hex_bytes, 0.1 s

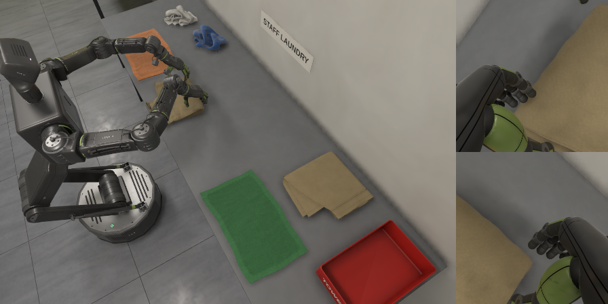R -209 1082 979, -10 100 2, 83 7 55, 65, tips 15 7 124, 21 86 125, 4 87 125, -12 87 122, -28 89 109. L -310 1090 1152, -9 99 -5, -99 -10 -4, 65, tips 15 -7 125, 21 -86 126, 4 -87 126, -13 -87 122, -28 -89 109. Base. Camera 1166, -3 85 53, 100 4 0

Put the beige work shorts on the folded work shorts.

84883C8288008008005338008008008008008008008008008008008008008008007C378B7FA8187E780F545800800800800800800800800800800800800800800800800800800
